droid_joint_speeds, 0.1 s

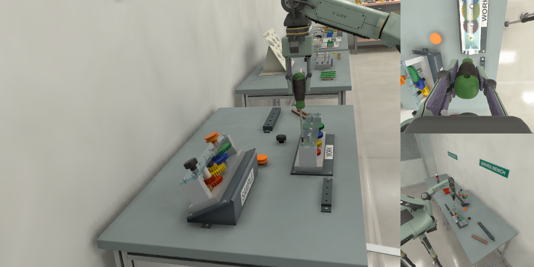R joints -67 122 69 84 58 111 -100, 676 128 274, 0 0 -100, -95 32 0, 33. Torso joints 604. Base. Camera 915 1337 568, 5 -95 -32, -99 -2 -11

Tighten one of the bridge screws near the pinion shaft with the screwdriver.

[-0.04, 0.07, 0.11, 0.01, -0.08, -0.12, -0.61, 1.00, -0.002, 0.000, 0.000, 0.00]
